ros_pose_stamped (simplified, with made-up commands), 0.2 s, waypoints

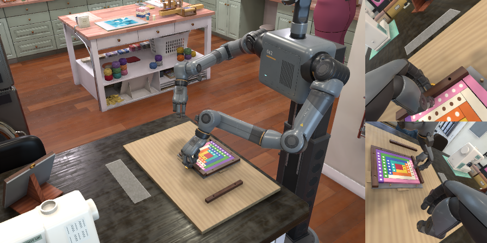R 440 -301 136, 0 0 -100, 64 77 0, 24, tips 17 27 123, 25 67 125, 6 67 124, -13 40 66. L 537 -41 48, -12 -2 -99, -99 -9 13, 13, tips 17 -32 123, 25 -61 125, 6 -61 124, -13 -42 56. Base. Camera 1130 1016 997, -40 -76 -52, -88 48 -2
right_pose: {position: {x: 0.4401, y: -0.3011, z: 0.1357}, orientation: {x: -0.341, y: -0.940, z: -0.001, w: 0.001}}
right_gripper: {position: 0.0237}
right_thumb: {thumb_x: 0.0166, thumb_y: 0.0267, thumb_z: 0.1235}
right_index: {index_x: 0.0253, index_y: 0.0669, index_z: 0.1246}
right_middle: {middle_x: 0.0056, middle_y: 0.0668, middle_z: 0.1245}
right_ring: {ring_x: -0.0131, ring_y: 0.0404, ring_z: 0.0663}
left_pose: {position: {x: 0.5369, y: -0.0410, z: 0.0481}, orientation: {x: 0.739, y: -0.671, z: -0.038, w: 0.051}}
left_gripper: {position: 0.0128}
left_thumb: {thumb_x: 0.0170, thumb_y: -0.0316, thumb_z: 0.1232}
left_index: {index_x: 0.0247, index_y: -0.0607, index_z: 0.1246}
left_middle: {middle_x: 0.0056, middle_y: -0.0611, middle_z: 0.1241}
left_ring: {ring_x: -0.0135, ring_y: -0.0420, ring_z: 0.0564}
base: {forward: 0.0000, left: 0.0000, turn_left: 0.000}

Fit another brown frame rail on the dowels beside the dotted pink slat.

right_gripper: {position: 0.0233}
right_thumb: {thumb_x: 0.0169, thumb_y: 0.0274, thumb_z: 0.1235}
right_index: {index_x: 0.0250, index_y: 0.0661, index_z: 0.1246}
right_middle: {middle_x: 0.0056, middle_y: 0.0659, middle_z: 0.1244}
right_ring: {ring_x: -0.0133, ring_y: 0.0406, ring_z: 0.0662}
left_pose: {position: {x: 0.5370, y: -0.0412, z: 0.0480}, orientation: {x: 0.739, y: -0.671, z: -0.038, w: 0.051}}
left_gripper: {position: 0.0154}
left_thumb: {thumb_x: 0.0169, thumb_y: -0.0306, thumb_z: 0.1232}
left_index: {index_x: 0.0248, index_y: -0.0625, index_z: 0.1247}
left_middle: {middle_x: 0.0056, middle_y: -0.0629, middle_z: 0.1244}
left_ring: {ring_x: -0.0134, ring_y: -0.0420, ring_z: 0.0563}
